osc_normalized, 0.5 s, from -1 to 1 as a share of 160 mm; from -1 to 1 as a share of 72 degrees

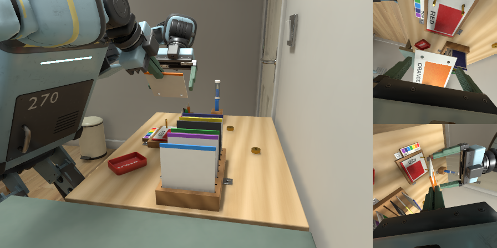R 413 64 225, 10 73 -67, -14 68 72, 2. L 405 147 178, 15 -69 -71, 97 23 -1, 110. Base. Camera 755 -526 320, -39 86 -33, 91 40 -2

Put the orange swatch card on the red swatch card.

[0.000, 0.000, 0.000, 0.000, 0.000, 0.000, 1.00, 0.013, -0.050, -0.069, -0.005, 0.008, 0.005, -1.00, 0.000, 0.000, 0.000]
